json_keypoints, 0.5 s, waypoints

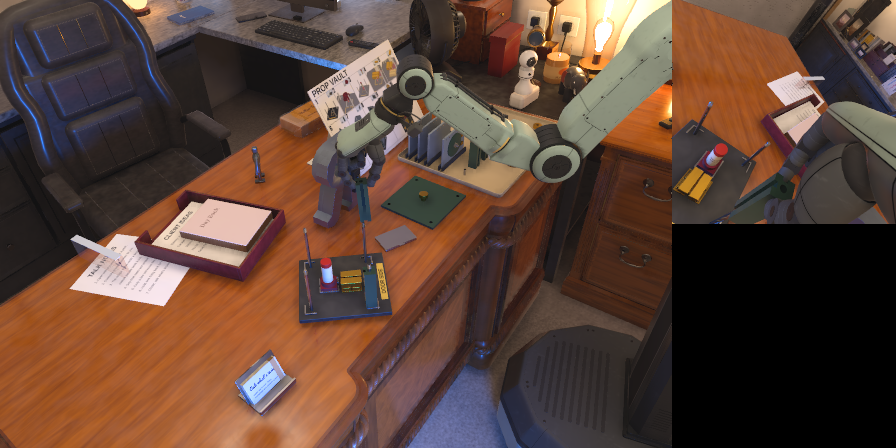R 662 216 266, -1 -5 -100, 92 40 -3, 8, tips 19 38 148, 21 76 149, 9 54 76, -13 51 67. Base. Camera 272 1117 983, 35 -68 -65, -92 -40 -8
{"arm": {"points": [663.3, 222.1, 386.3, 649.1, 210.7, 266.9, 674.7, 221.9, 266.0], "thumb": [19.3, 37.9, 148.1], "index": [20.7, 76.4, 149.4], "middle": [8.5, 53.6, 76.1], "ring": [-13.5, 51.2, 67.3]}, "base": [0.0, 0.0, 0.000]}

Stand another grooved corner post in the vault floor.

{"arm": {"points": [664.6, 226.6, 381.8, 654.9, 217.6, 262.1, 673.1, 225.7, 261.7], "thumb": [23.3, 55.9, 142.1], "index": [23.6, 58.6, 143.5], "middle": [8.5, 53.7, 76.1], "ring": [-13.5, 52.1, 67.2]}}
